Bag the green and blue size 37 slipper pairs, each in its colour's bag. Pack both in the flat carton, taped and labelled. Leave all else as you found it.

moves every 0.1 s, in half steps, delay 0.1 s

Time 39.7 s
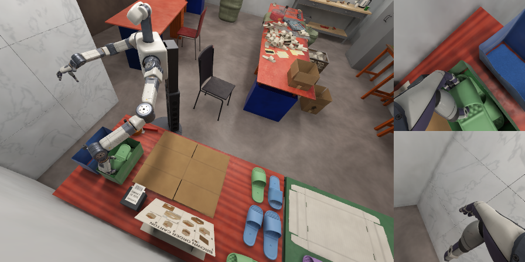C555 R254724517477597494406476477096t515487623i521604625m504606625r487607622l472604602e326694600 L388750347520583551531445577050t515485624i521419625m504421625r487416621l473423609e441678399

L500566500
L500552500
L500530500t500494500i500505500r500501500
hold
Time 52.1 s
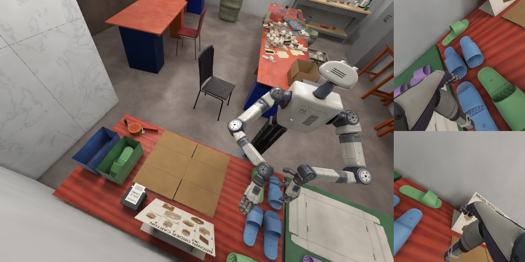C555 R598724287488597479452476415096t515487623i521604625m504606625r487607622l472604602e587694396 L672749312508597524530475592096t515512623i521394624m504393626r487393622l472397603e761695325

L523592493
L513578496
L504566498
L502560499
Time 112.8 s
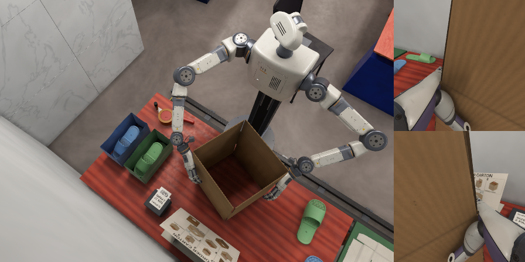C566 R509861356577564491488500401096t516464606i521630607m504630608r487631604l470623586e482790453 L588861339425564518523500597096t515537605i521370607m504370608r488369604l469375583e703800374

R553498475498484501500 L506498532499482498500
R554498477500484500500 L505498530499482498500
R554498480500486500500t500500499 L507498529500484500500
R551500482500486503500 L508500527500484500500
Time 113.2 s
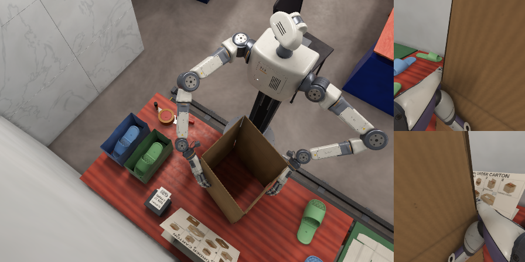C566 R519861351577563499499500400096t514463606i521630607m504630608r487631604l470623586e488791446 L589861344424564509511500599096t515537605i521370607m504370608r488369604l469375583e704800375

R545500482500484503500 L512500526500484500500
R544500483501484502500 L512500526500484500500i500501500
R545500485500484500500t501501501e529516472 L513498524500484500500
R545500487500486500500t502501501e521524482 L508500522500486500500i501503502
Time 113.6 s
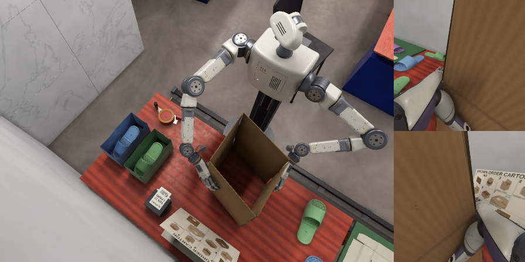C566 R528861349576564508510500401096t514463605i520631606m504630608r487631604l470623586e494793440 L592861349423564500500500600096t514537605i520367605m504370608r488369604l469375583e705801376

R540500489500488500500t502501502 L503498519500488500500t501500500i502504503
R533500492t502502502i501498501 L493500514502492499500i503505504
R527500498t503502502i501497502 L487500506i503507505
R511500501 L491500502i504508506
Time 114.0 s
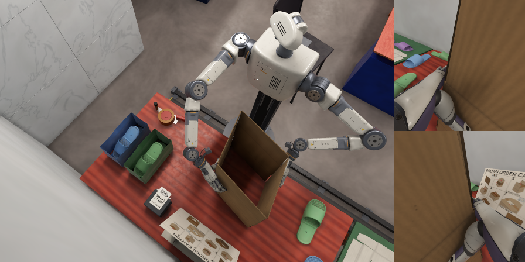C566 R535861347576564513516500401096t514463606i521631606m504630608r487631604l470623586e496795437 L591861351423564495493499600096t515537605i519367604m504370608r488369604l469375583e704803376

R494500500t503501501i501497502 L504500502
R485500498t503501501 L513500502i504508505
R483500499 L515500502t500500501i503506504
R483498499i500501500 L515500502
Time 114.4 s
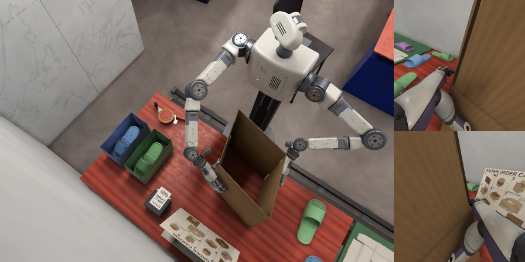C566 R533861347576564512516500401096t515464606i521629607m504630608r487631604l470623586e496796437 L593861351423564496494499600096t515537605i522373608m504370608r488369604l469375583e705801376

R483500499 L515500502t500499501i501502502
R485500498 L513500502
R486500499 L514502501i500499500
R485500498 L517500501i500498499
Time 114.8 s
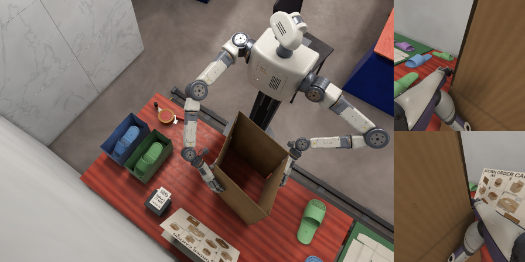C566 R530861347576564512516500401096t516464607i521630607m504630608r487631604l470623586e497797437 L596861352423564496494499600096t515536606i523374610m504370608r488369604l469375583e707798377

R480500499 L520500501i499498498
R477500498 L523500502i499498498
R476500500t499500500 L524502500i499498498
R477500498 L525500502i499498499
